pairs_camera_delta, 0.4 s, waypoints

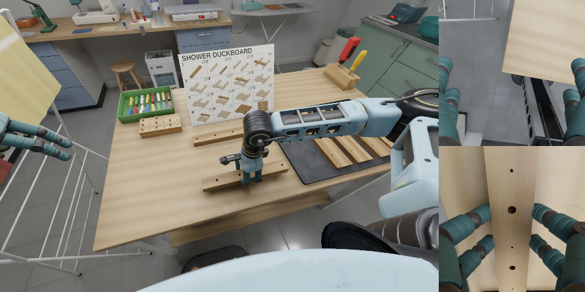R 91 94 549, 0 60 80, -25 -77 59, 33, tips 19 -24 130, 19 25 131, -19 25 131, -19 -25 131. L -393 30 325, 0 60 80, 90 -35 27, 112, tips 19 66 131, 19 -66 131, -19 -66 131, -19 66 131. Base. Head -14 53. Camera 551, 0 -61 -80

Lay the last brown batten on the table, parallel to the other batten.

R: position x=+0 y=+1 z=+0 rotation rx=-0.1 ry=-0.5 rz=-0.3 grip=-15 thumb thumb_x=+0 thumb_y=+30 thumb_z=-14 index index_x=+0 index_y=-44 index_z=-27 middle middle_x=+0 middle_y=-44 middle_z=-27 ring ring_x=+0 ring_y=+43 ring_z=-25 | L: position x=+0 y=+0 z=+0 | base forward=+0 left=+0 turn_left=+0.0
